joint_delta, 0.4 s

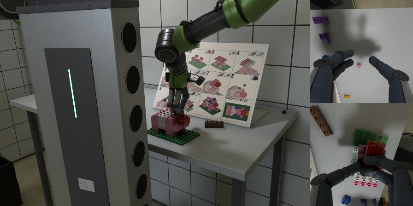R joints -78 -38 105 -42 -67 -80, 165 -133 815, -2 0 -100, -100 8 2, 1, tips 0 -10 130, 12 13 131, -12 4 128. L joints -23 -30 105 -41 -80 -79, 257 223 836, 0 0 -100, 37 93 0, 32, tips 0 25 146, 12 -24 147, -12 -24 147. Torso joints 786. Base. Camera -665 -421 1138, 87 39 -31, 40 -92 -6

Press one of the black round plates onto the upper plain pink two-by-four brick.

R490505484494502518499t500505498i500490495m500500500 L500500501500499499500t500500500i500500501m500500500
